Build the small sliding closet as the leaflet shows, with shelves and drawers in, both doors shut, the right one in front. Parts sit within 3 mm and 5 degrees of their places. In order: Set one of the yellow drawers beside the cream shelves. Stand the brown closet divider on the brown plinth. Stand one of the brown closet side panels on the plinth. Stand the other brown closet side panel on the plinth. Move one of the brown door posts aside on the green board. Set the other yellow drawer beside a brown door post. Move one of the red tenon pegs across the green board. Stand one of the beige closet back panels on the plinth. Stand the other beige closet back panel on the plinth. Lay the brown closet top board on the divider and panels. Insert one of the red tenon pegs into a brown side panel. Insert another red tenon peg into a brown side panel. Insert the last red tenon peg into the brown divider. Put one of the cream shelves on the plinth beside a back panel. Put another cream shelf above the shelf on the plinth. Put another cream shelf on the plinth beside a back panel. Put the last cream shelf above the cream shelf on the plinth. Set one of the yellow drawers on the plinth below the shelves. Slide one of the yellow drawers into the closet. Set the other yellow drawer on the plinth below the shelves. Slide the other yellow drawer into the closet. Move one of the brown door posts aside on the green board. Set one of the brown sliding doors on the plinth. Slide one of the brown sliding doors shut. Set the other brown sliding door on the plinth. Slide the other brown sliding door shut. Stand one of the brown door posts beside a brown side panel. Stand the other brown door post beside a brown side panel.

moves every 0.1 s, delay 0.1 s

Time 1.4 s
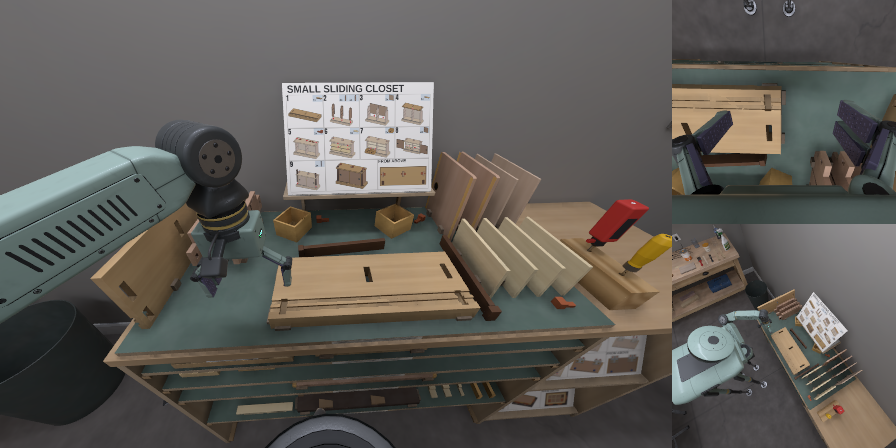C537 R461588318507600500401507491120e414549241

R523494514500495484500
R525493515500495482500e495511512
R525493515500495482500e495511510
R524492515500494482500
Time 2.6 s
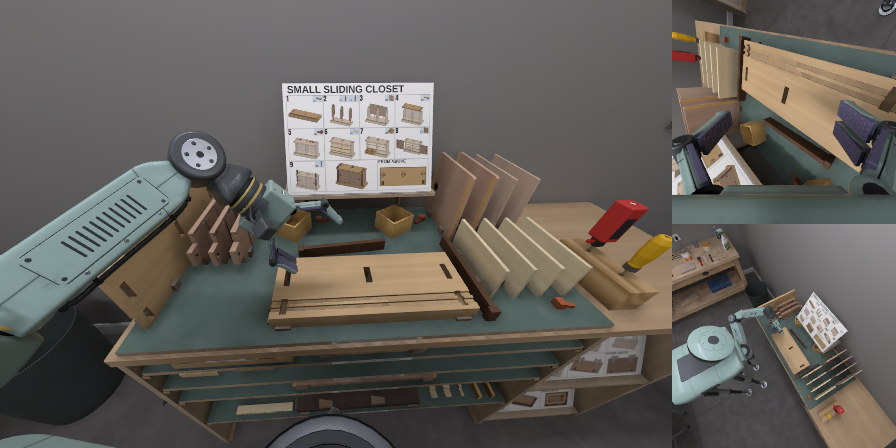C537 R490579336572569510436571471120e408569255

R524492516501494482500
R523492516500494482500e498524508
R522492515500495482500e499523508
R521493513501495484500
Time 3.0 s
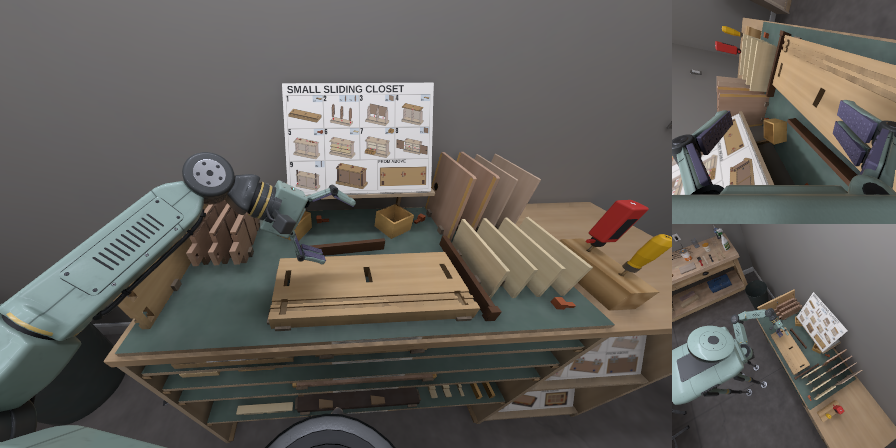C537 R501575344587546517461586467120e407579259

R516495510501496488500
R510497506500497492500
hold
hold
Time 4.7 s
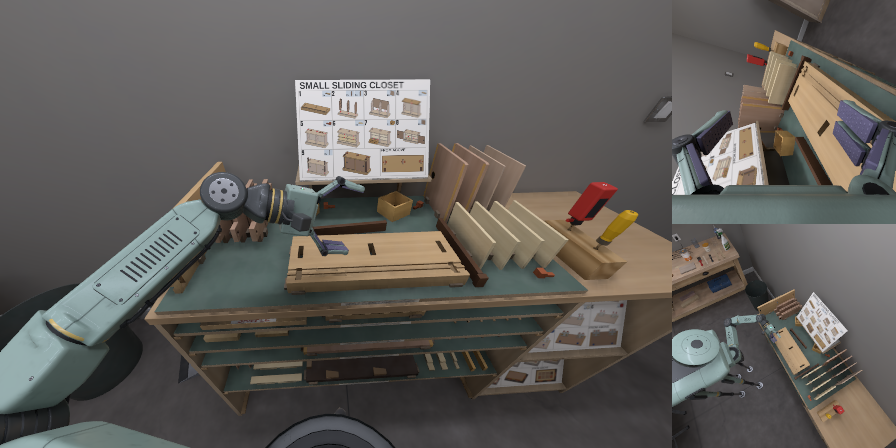C537 R506573347591534521474590466120e407584261

hold
hold
hold
hold
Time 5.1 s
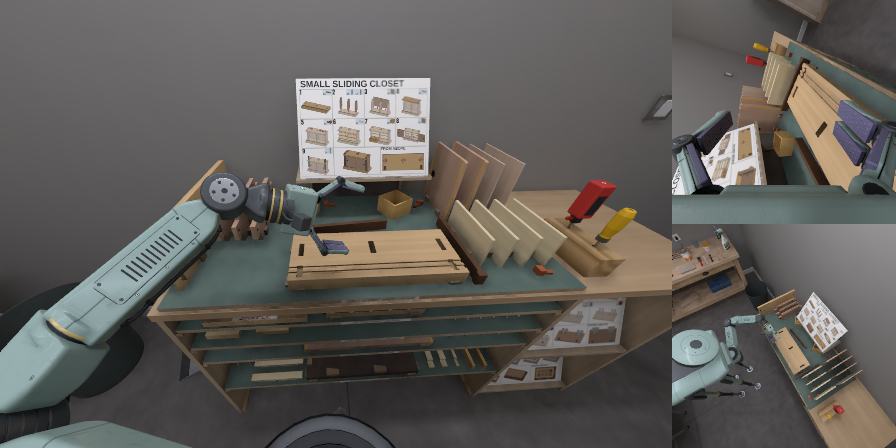C537 R506573347591534521474590466120e407584261

hold
R502499504499498498500
R506498508498496495500
R511498515496494492500
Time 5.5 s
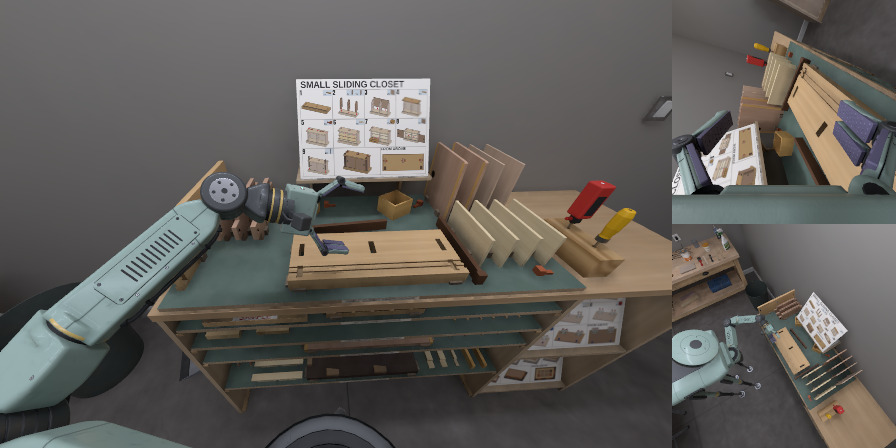C537 R507573348592532523478591464120e407584261

R515497521495491489500
R516495524494489486500
R517495525493489485500
R518495526493488485500
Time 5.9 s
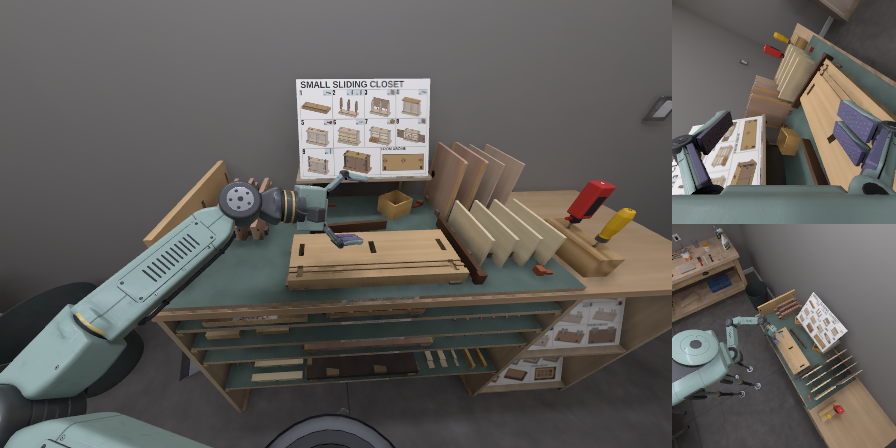C537 R513571357593519532497590456120e408587266

R518495526493488485500
R517495526493488485500
R517496526493488486500
R518496526494488486500
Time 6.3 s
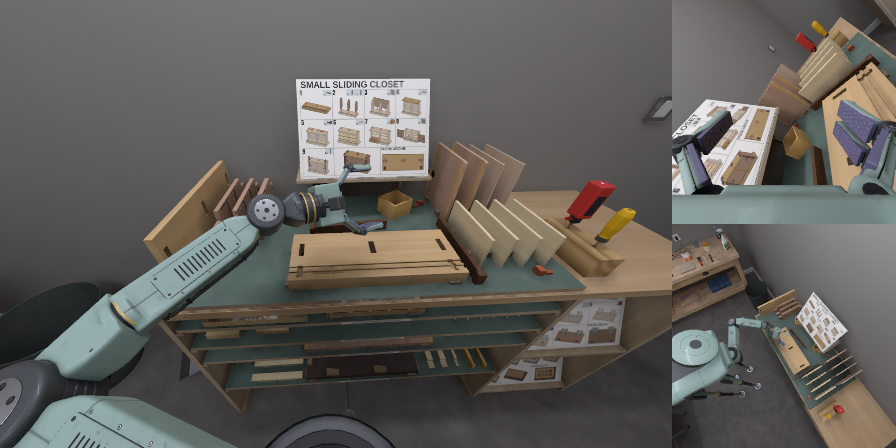C537 R522569369588502548527581448120e410586273

R518495526494488485500
R517495526493488485500
R517495526493488485500
R517496525493487486500e514481528
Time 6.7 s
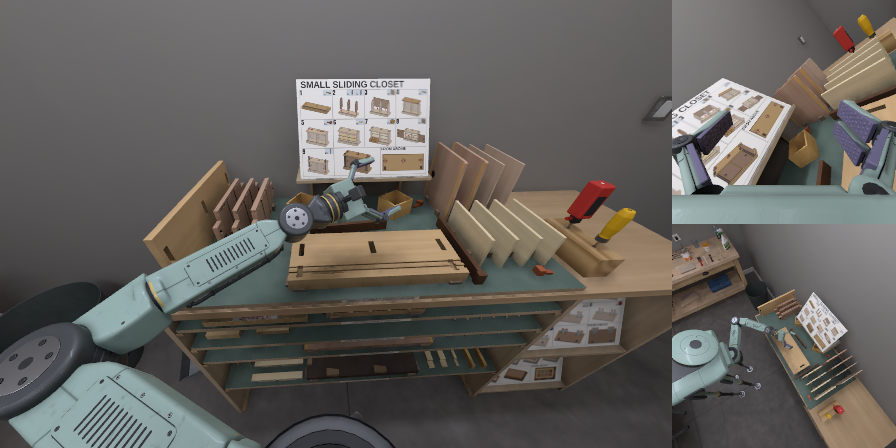C537 R528567379579491561549569447120e414580283

R517497525493487486500e516483530
R517498522492487487500
R516500518491487488500
R516503513489487490500
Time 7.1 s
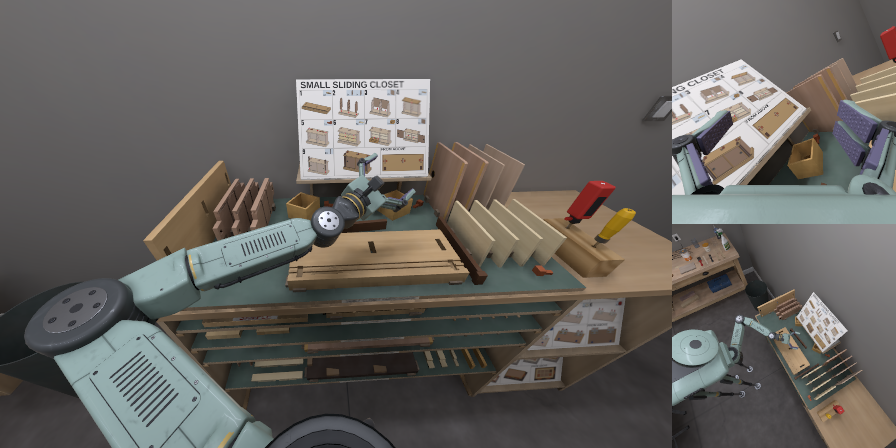C537 R536566390562484577572549452120e421573295

R514505510489487492500
R513507506488486493500
R513510503486486494500
R513510501485486495500
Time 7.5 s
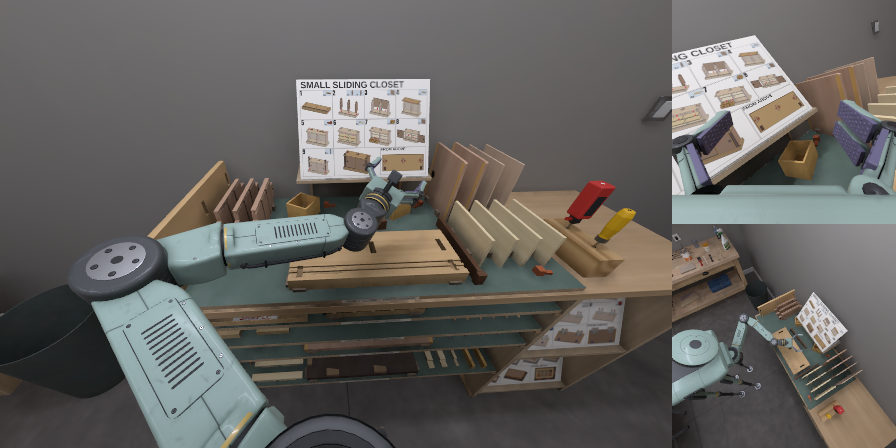C537 R541569393547491588584535459120e431562305

R513510501486487495500
R513510500486487495500e528500525
R513511501486486495500e528507527
R513512501486486495500e531501525
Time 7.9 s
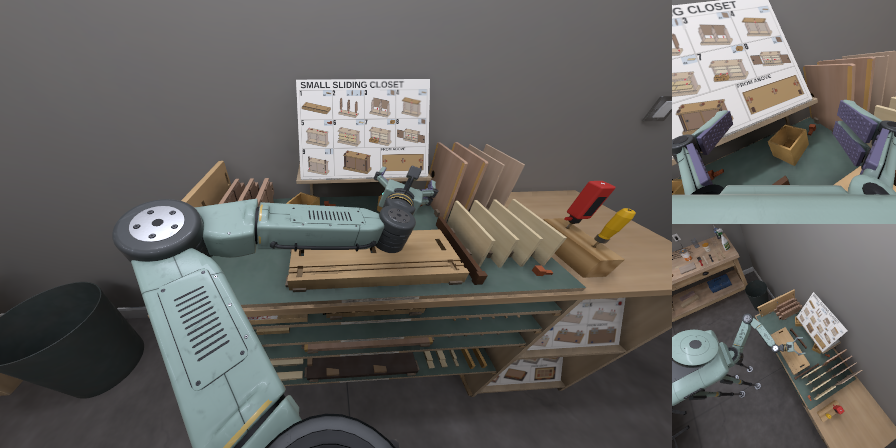C537 R547574393527509596594518472120e443559315

R512511502487486496500e534496522
R512513505487485495500e537497522
R512516509488485495500e540501522
R512519512491484496500e541506522
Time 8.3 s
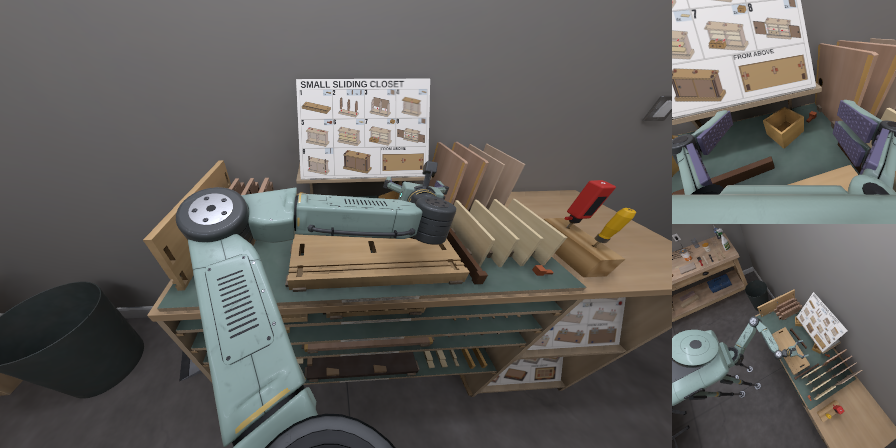C537 R552579395508525596599508490120e458558324

R512521515492483496500
R511523519493482496500
R510525521494482497500
R511526521494481497500e550509513
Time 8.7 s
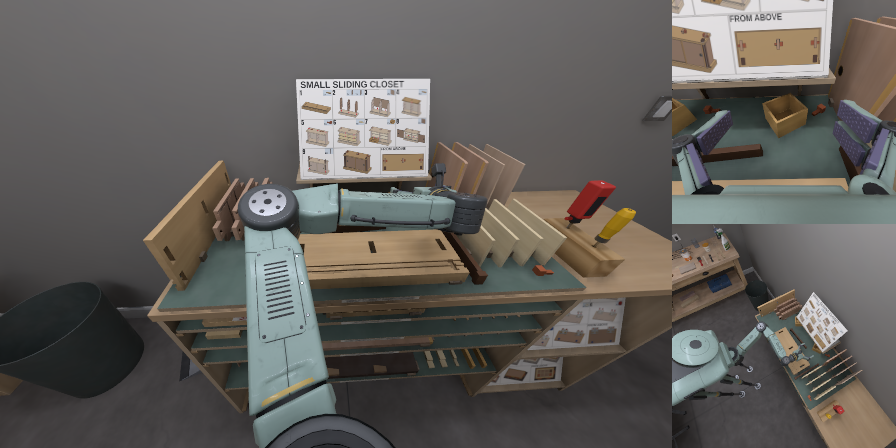C537 R556587402488534593599503512120e477563332

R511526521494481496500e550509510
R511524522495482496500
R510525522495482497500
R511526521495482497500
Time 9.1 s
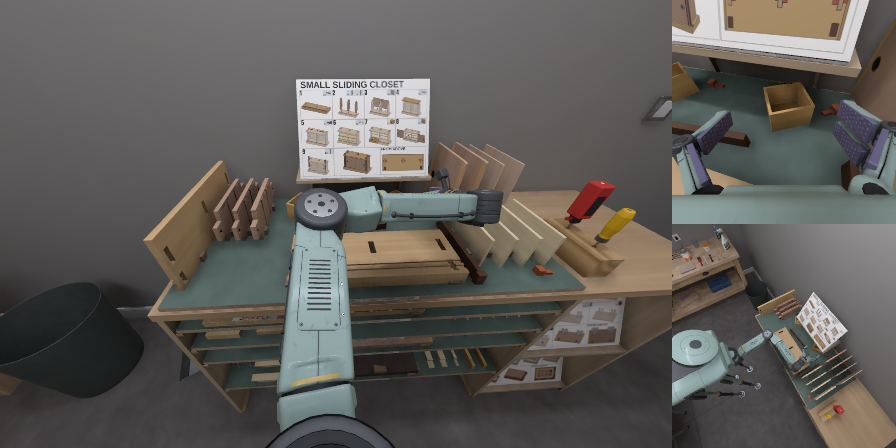C537 R561600412463544582591500542120e498569336

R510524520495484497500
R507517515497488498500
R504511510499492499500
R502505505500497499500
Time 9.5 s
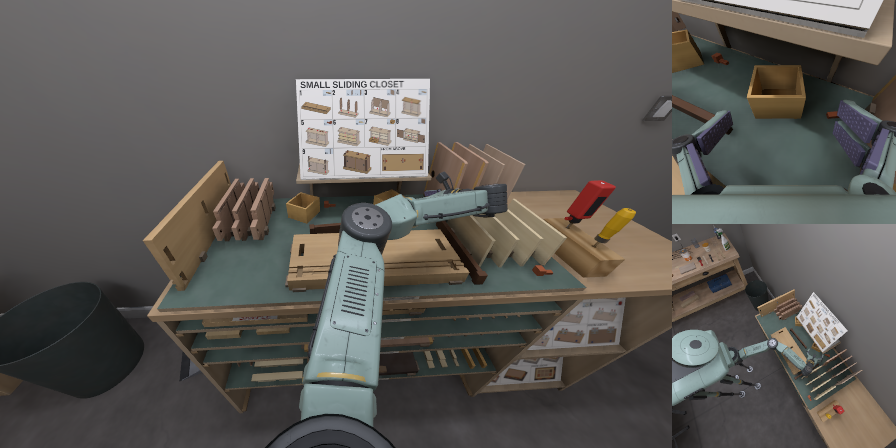C537 R564607418449550570581501559120e515575335

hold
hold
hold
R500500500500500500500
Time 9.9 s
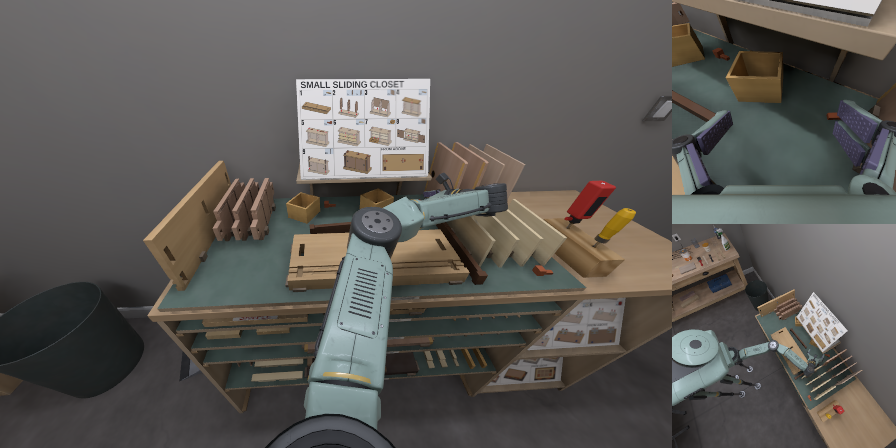C537 R564608419449550570581500559120e515576335

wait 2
R496500501
R491501501502501501500
R483502502503501502500
R476503503504501503500
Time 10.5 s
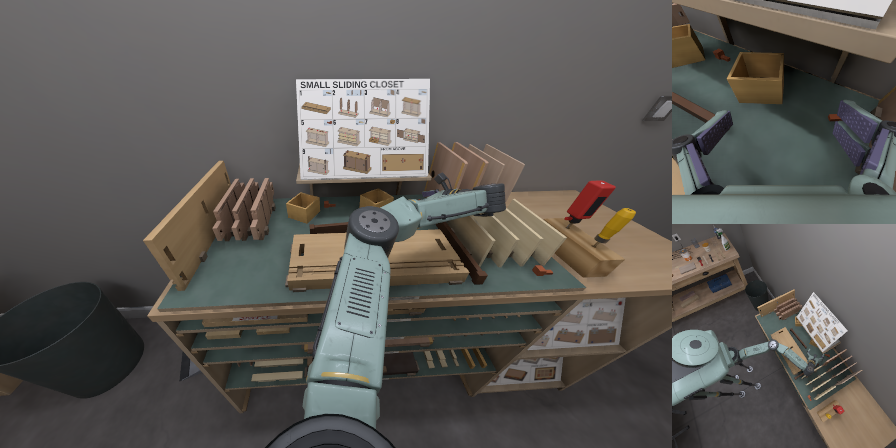C537 R561608419449548572582500558120e511576336

R471503504505502503500
R469503505506502504500e468496502
R471504509505501503500
R473507514503501503500
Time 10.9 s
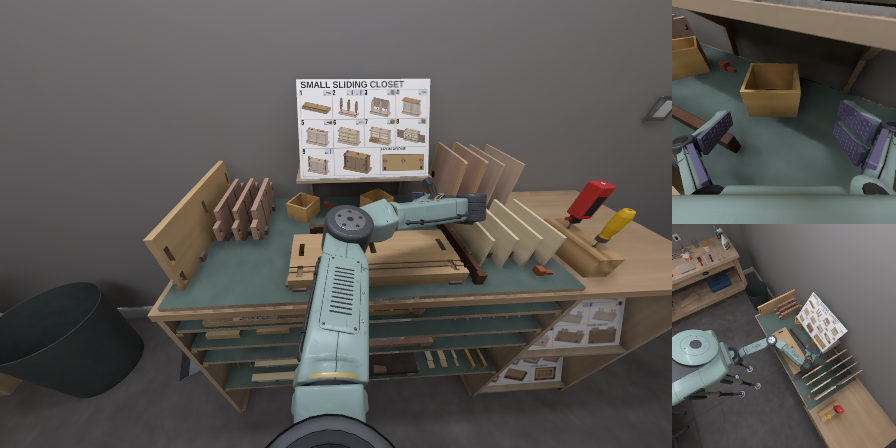C537 R549609421449539576583499556120e498575337

R478511519
R482511522501500500500
R487509519
R490507515
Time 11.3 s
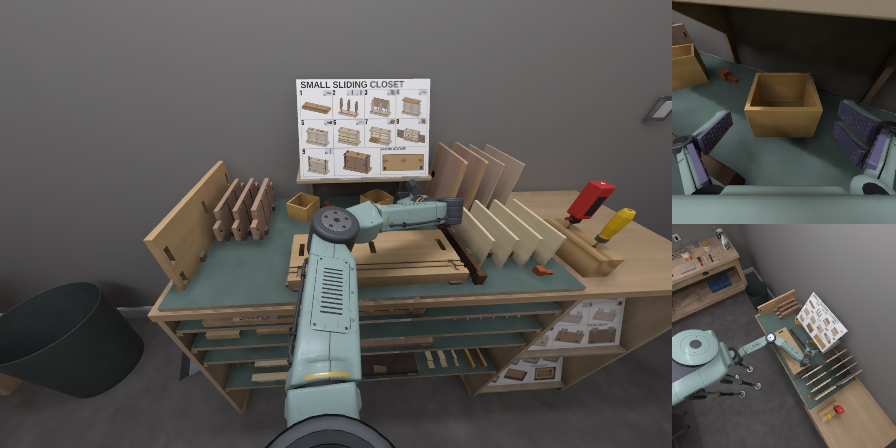C537 R541613429449538577583499556120e495578337

R494504509
R497503505
R498501502
hold
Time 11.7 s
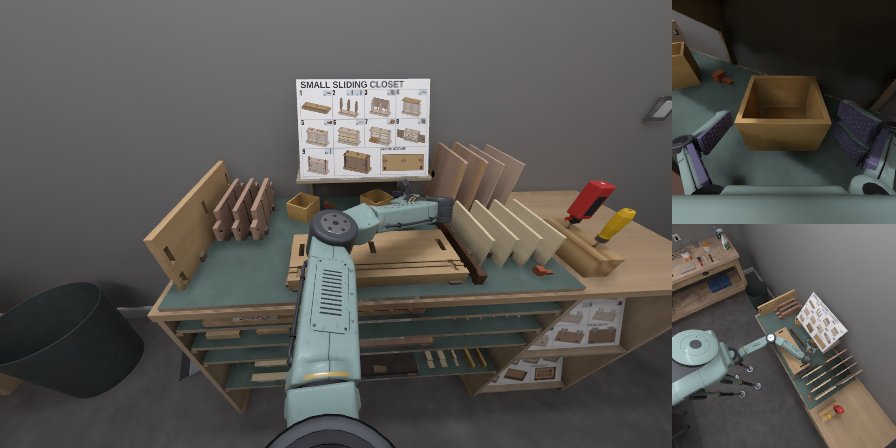C537 R539615432449538577583499556120e495579337

R500500500500500500460
R500500500500500500460
R500500500500500500460
R500500500500500500460
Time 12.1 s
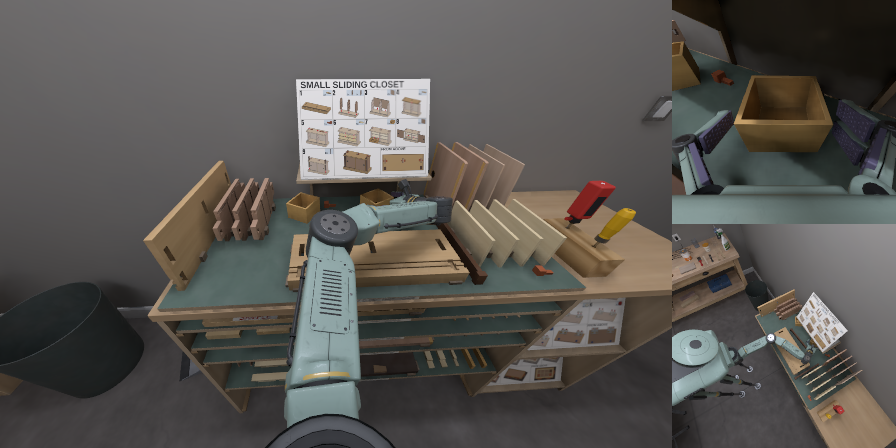C537 R539615432449537577583499555109e494579337

R500500500500500500460
R500500500500500500460
R500500500500500500460
R500500500500500500490
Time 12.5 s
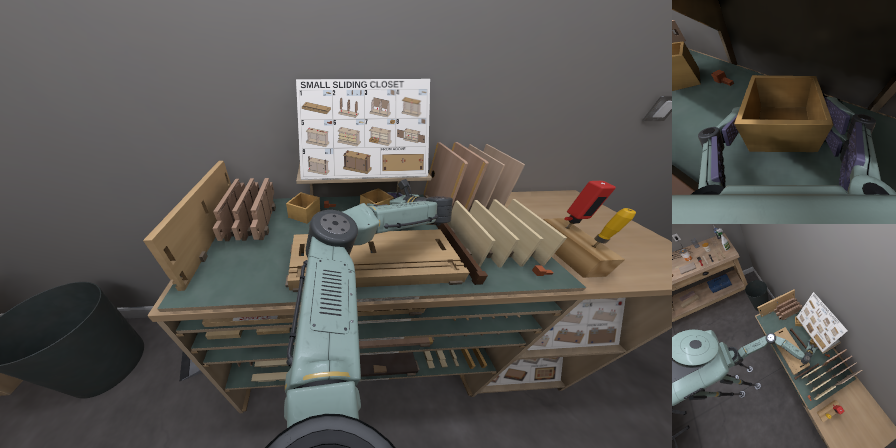C537 R539615432449537577583499555093e494579337

R500500500500500500490
R500500500500500500490
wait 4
R505495492500501500500
R512489482499503500500
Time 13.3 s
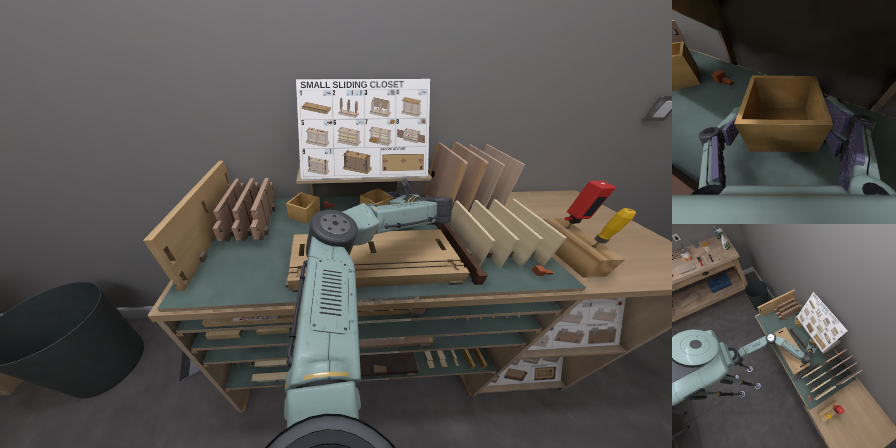C537 R539615432449537577583499555092e494579337

R521480472498508499500
R526474465497513498500e481477496
R530471461496517497500
R530471460495518496500
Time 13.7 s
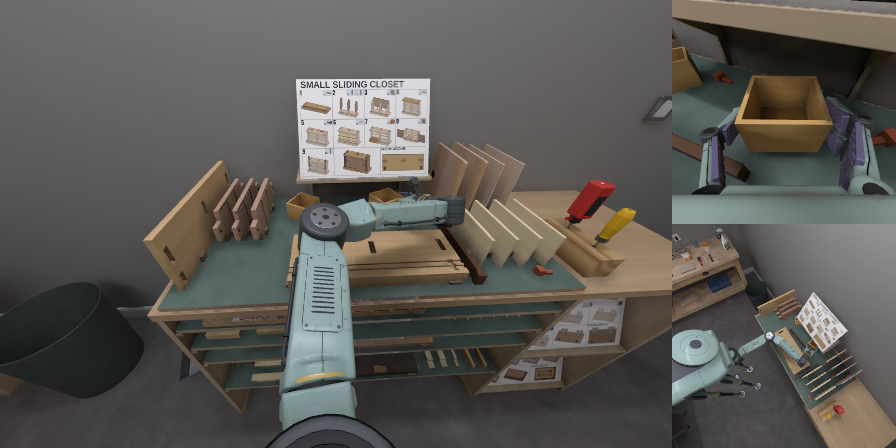C537 R548606419461541583590499543092e487570336

R531471461495518496500
R531471461496518497500
R531471460496518497500
R531471459496518497500e489484494
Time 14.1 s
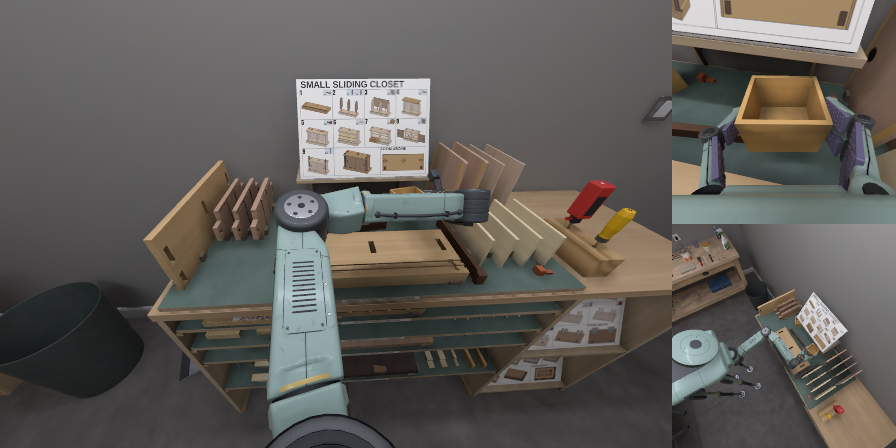C537 R562593401490548587599496514092e480564333

R531470459496518496500e491485494
R531470459495519496500
R531471459495519496500
R531472459496518496500
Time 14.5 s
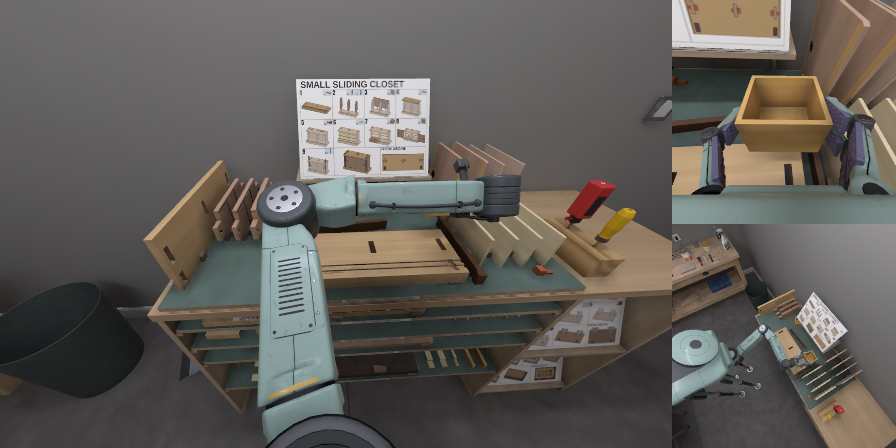C537 R575581383515554583599491488092e476559331

R531477458497515496500
R530482456497512495500
R530489453498509494500e514494501
R527497453499505494500
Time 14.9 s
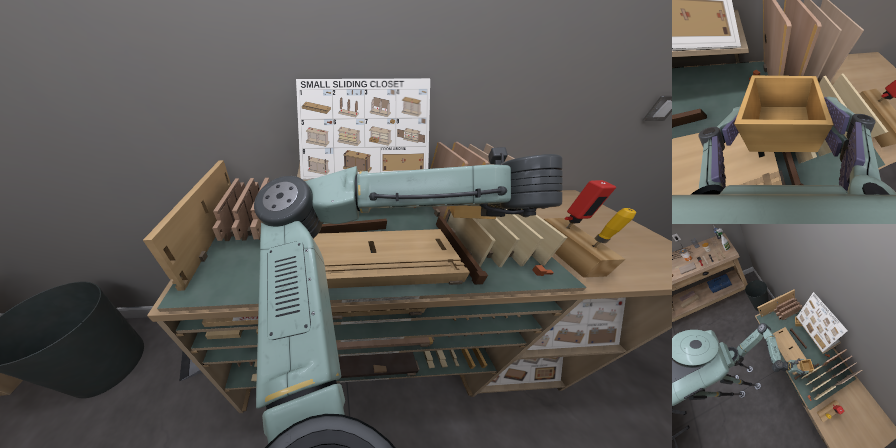C537 R586573367532555577595484472092e480557331

R527504452500502495500
R528509452500501496500
R530515453500501498500
R530520456500502501500
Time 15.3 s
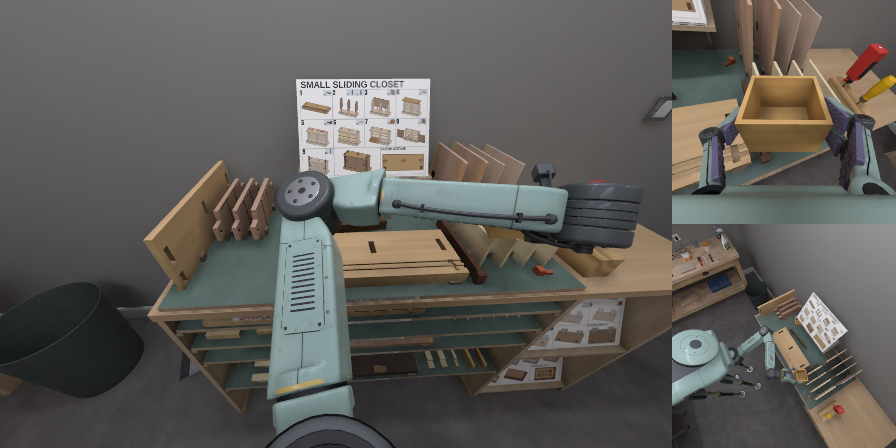C537 R600577344539553576592477469092e493556332

R529524462500503503500
R529528466501503505500
R526531478504500506500
R523533492506498506500e539501493
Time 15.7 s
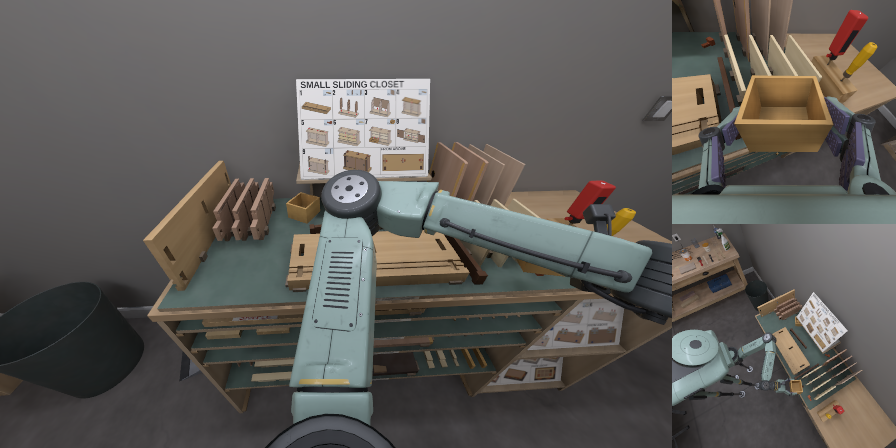C537 R611587331538554575592483466092e512556331

R517535509509495505500
R513538523511492505500
R509538529512491504500
R506534527511492503500
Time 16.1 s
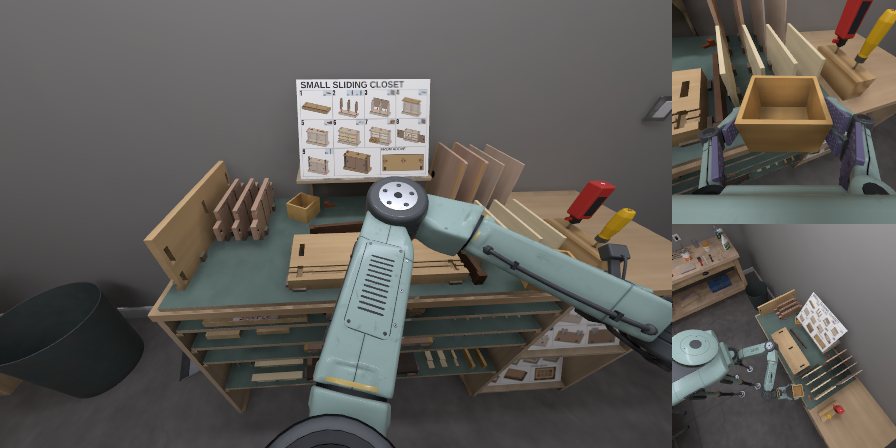C537 R618604338524543587597496475092e526560329

R503528518508495502500
R501520509503498501500
R499513504501499500500
R500508501
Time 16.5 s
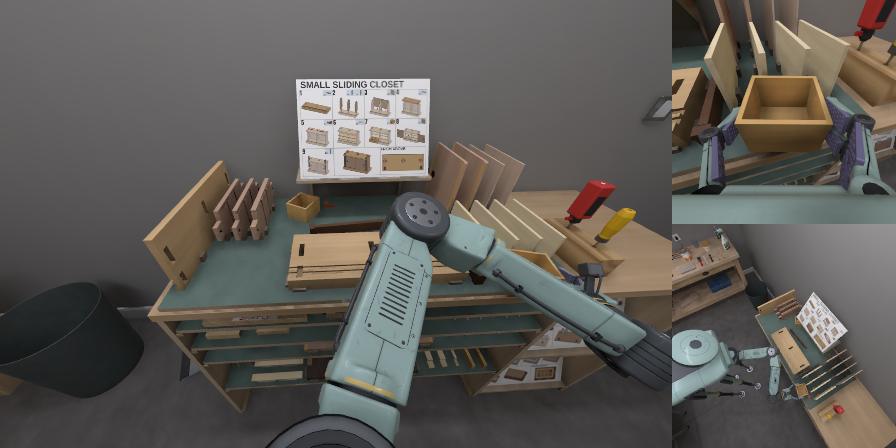C537 R619613343519537591598499480092e530565328

R500504500
hold
hold
hold
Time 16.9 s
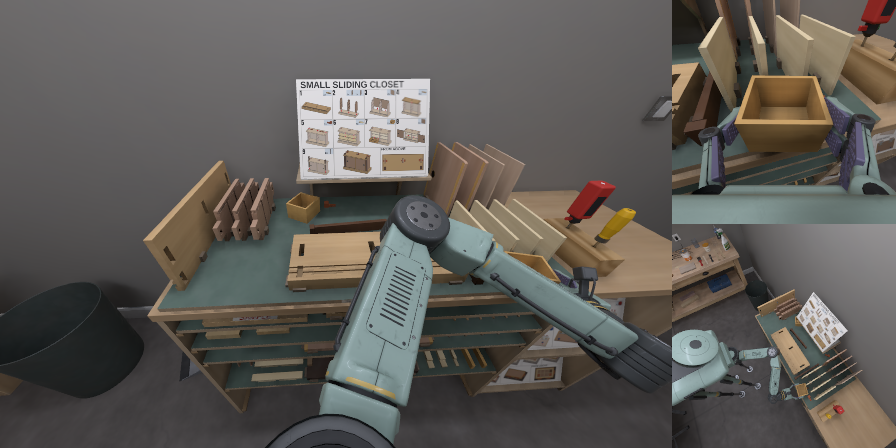C537 R619614343519537591598499480092e531566328

hold
R500500500
R500501500
R500503500
R500504500
R500504500
R500504500
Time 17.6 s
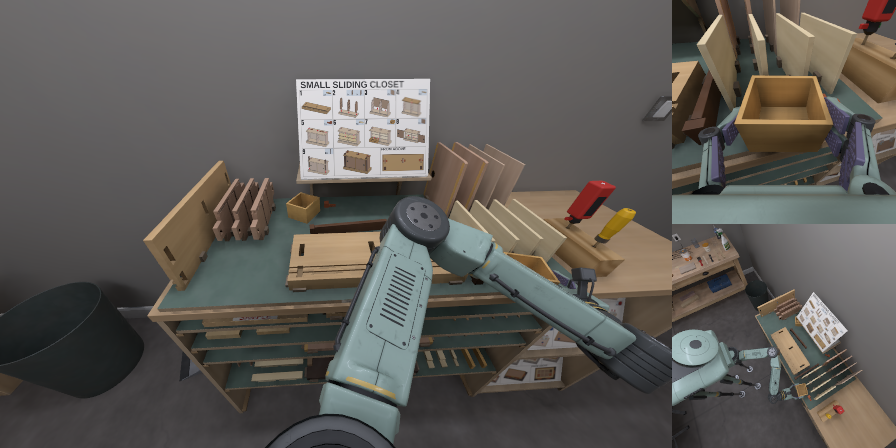C537 R619615343519537591598499480092e531566328

R500500500
hold
hold
hold
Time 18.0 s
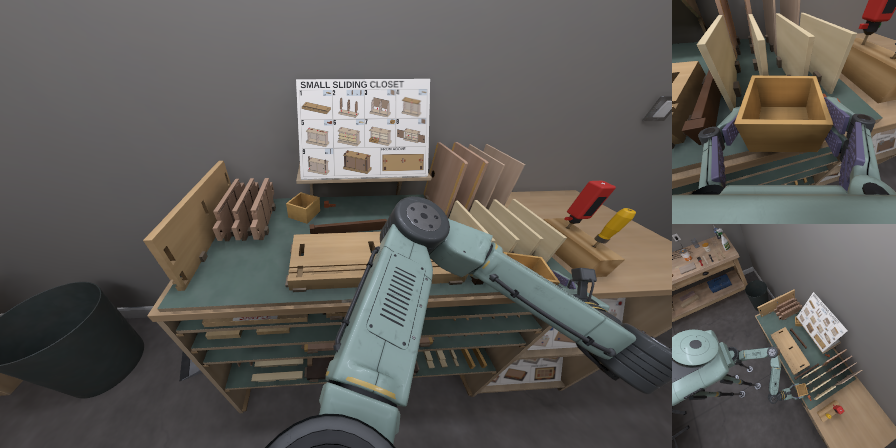C537 R619615343519537591598499480092e531566329

hold
hold
R500500500500500500525
hold
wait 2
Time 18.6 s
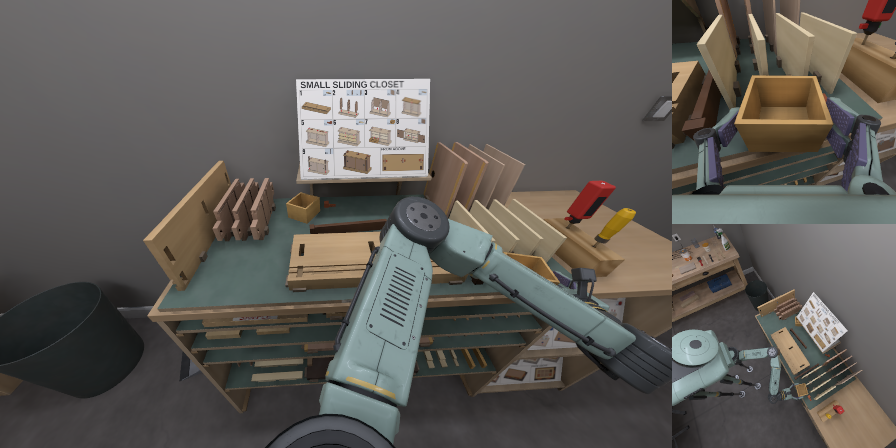C537 R619615343519537591598499480105e531566328

hold
hold
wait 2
R499497494
R496493486500500500460
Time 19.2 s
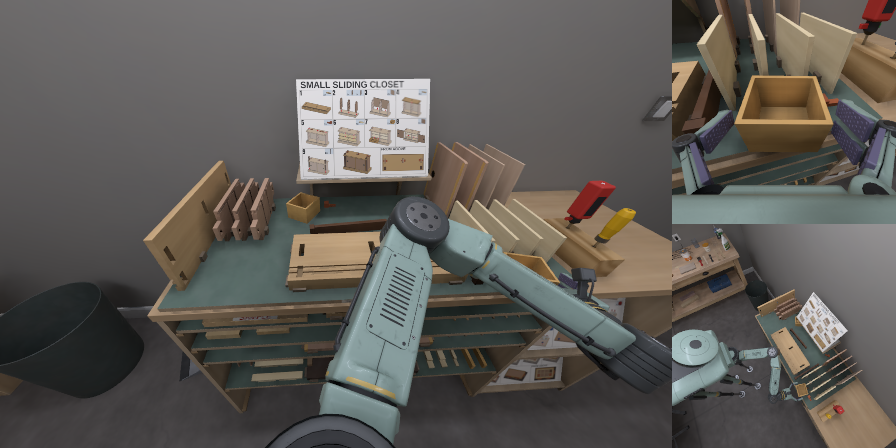C537 R619615343519537591598499480118e531566328

R491487477499500500460
R485481476497501499460
R476474488494503496460
R467469504491504494460
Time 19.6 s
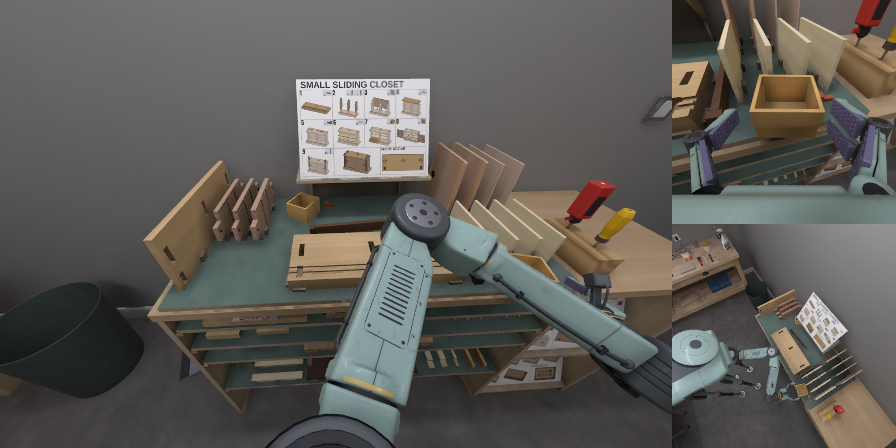C537 R614609334521540589597497478100e525563330

R461466514489504492460
R459464517488505492460
R458465518488505492463
R458467519490504492500e426502498
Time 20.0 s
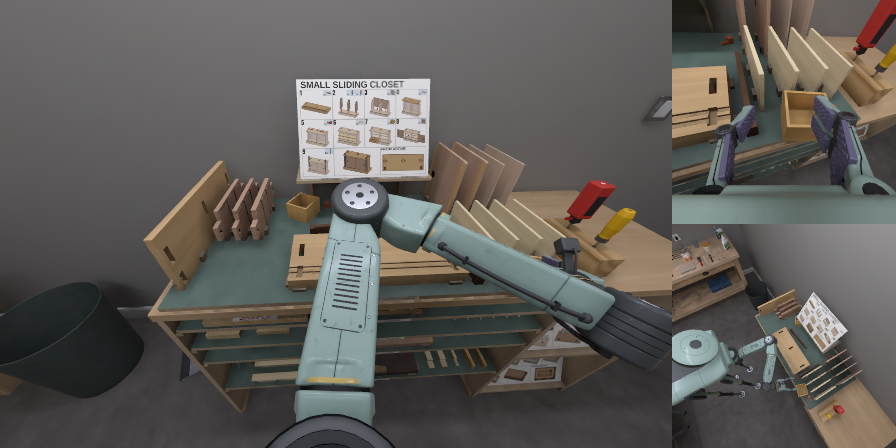C537 R598594339532550580595483473064e495560334

R458471522491501493500
R458475525493498494500
R458482529496494496500
R457487533498490497500
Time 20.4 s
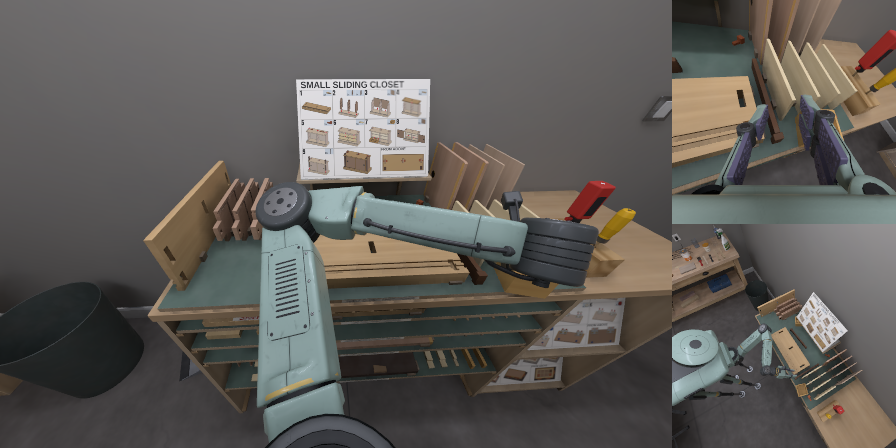C537 R580582349538556574592470475040e470563330

R456493536500486499500
R455497537502484500500
R454500536504483502500
R453501534505483503500
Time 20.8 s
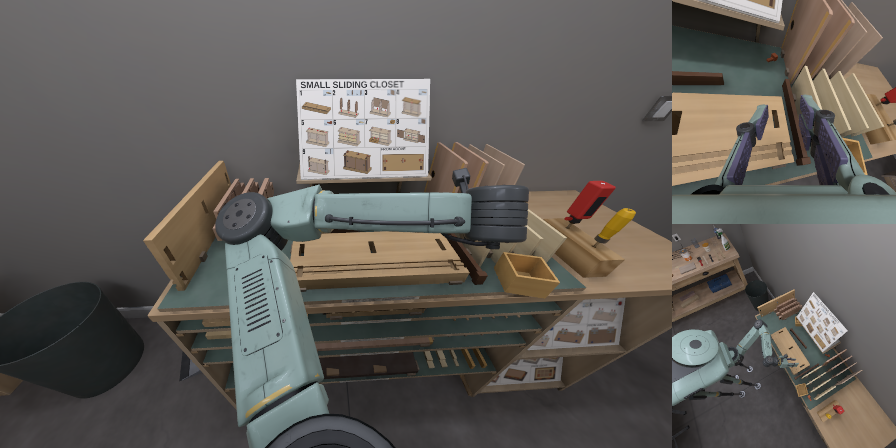C537 R559580365521554581595470496040e458564326

R452502531506484504500e479495488
R450504528508485504500e479495486
R448505524510486505500e477495484
R445506522511486507500
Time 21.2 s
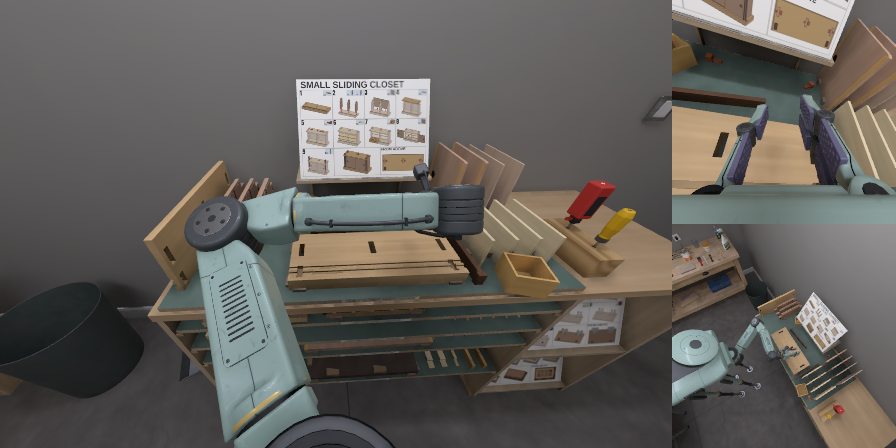C537 R541581376502547588596474512040e449563320

R445506520511486508500
R446507519511487507500
R446508516510489507500
R445509512510491507500
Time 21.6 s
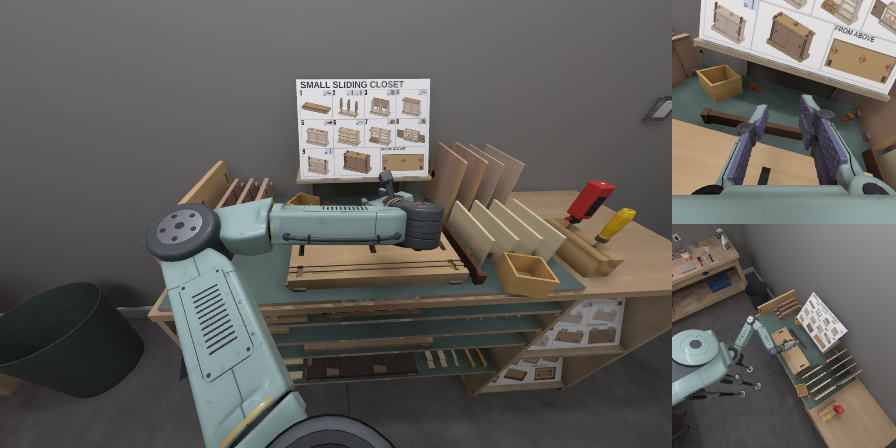C537 R517584385480532593594481527040e439562313

R446510507508494506500
R447512502507497505500e466502465
R446514496505501505500
R447514492504504505500
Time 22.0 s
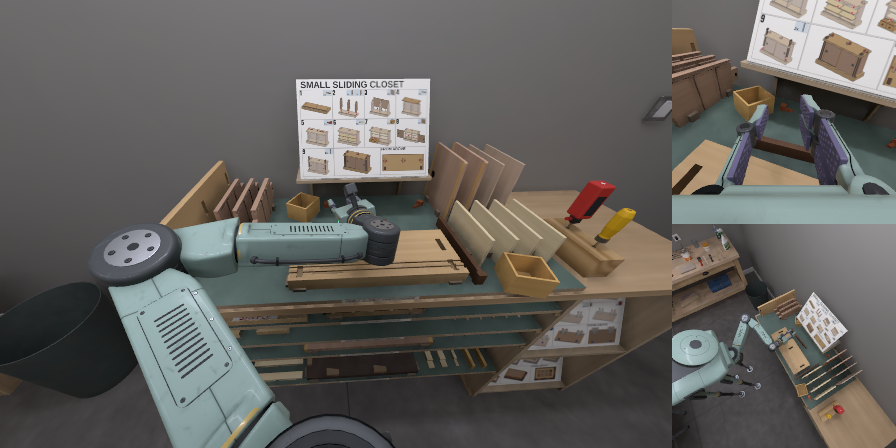C537 R495588387472519594594485531040e425564298

R446516489503506505500
R447516488503507504500
R447517487502507504500
R447517487502507504500
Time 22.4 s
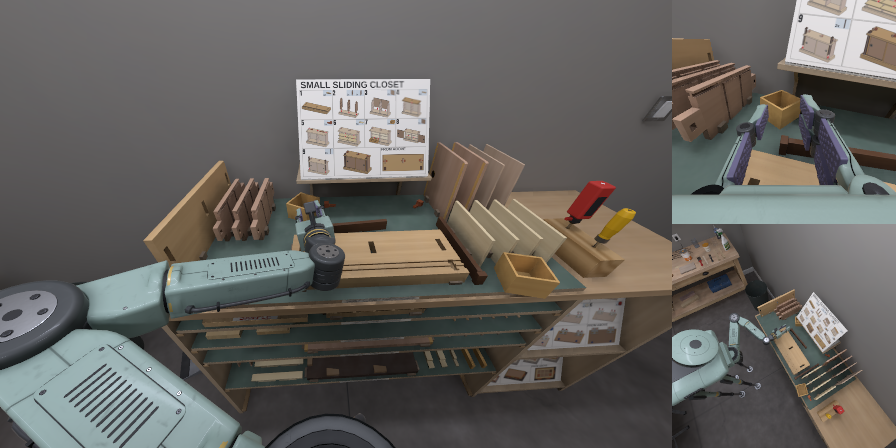C537 R472595382479513597597490522040e411568269

R448516487503507505500e486511430
R447516487503507505500
R449516487502507504500
R452515488502506503500
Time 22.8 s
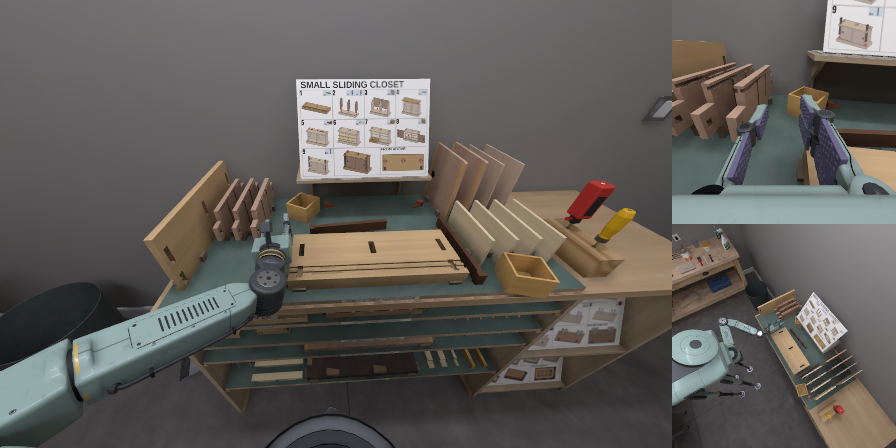C537 R447603376489507599599497511040e407574242

R463512491502505503500
R477508494501503502500
R489504497
hold
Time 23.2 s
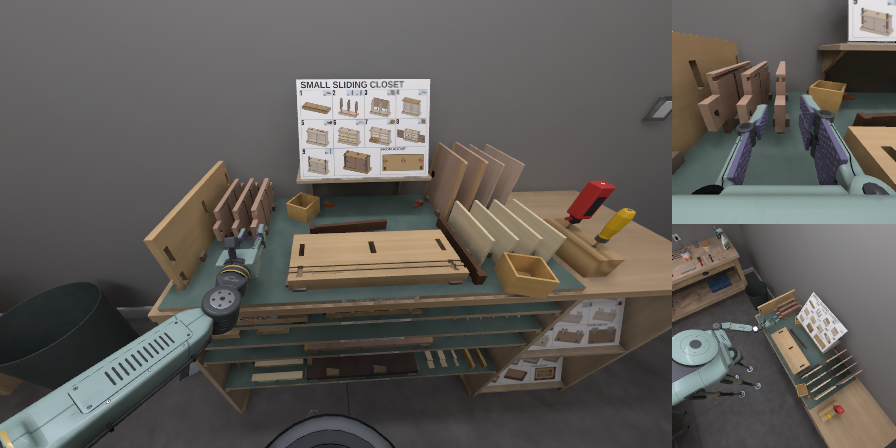C537 R436607373494505600600500506040e408581230

R500500501500500500500
hold
R500500500
hold
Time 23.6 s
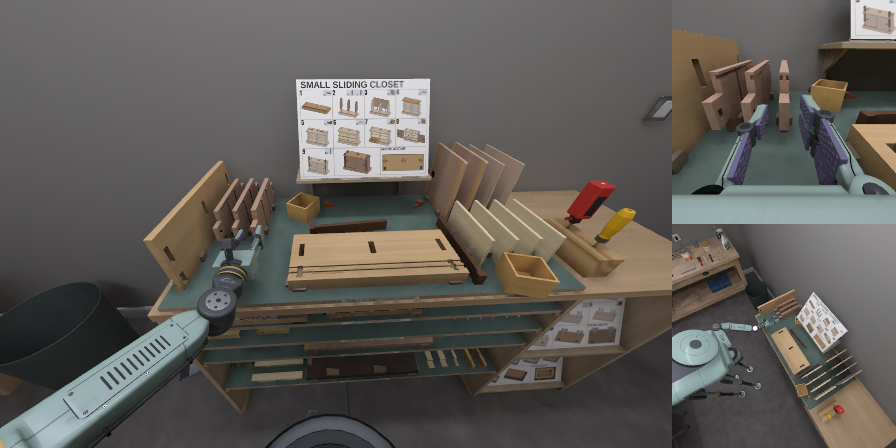C537 R436607373494505600600500506040e408581230

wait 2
R500500505
R499500511
R499501521
R499502529
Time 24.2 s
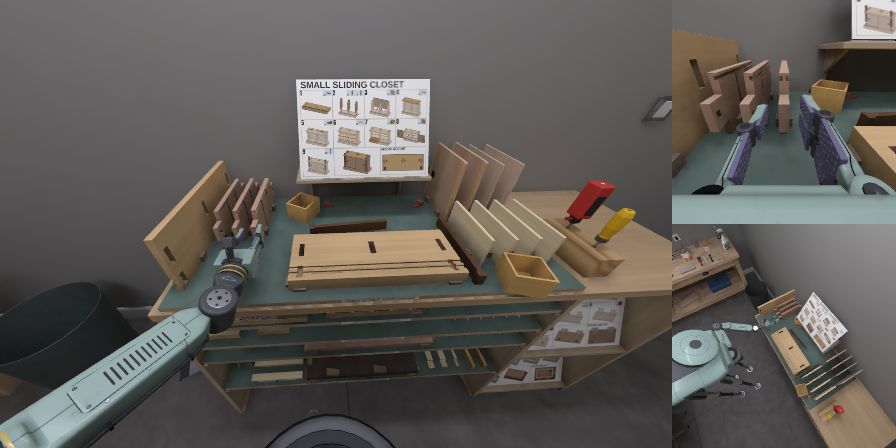C537 R435607376494505600600500506040e407582235

R498503534
R498503536
R498502534
R499501530
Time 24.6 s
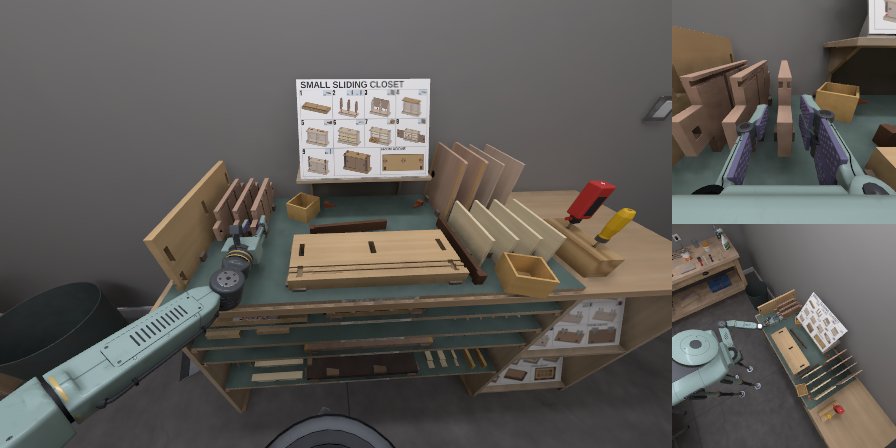C537 R435608392494505600600500506040e406583249

R499501524
R499501517
R499501511
R499500506
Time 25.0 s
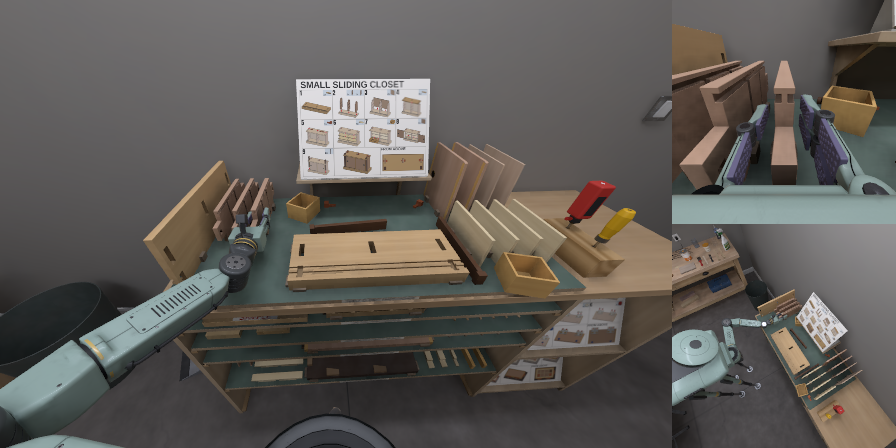C537 R434608400494505600600500506040e407584257

R500500503
R500500501
hold
R500500500500500500460
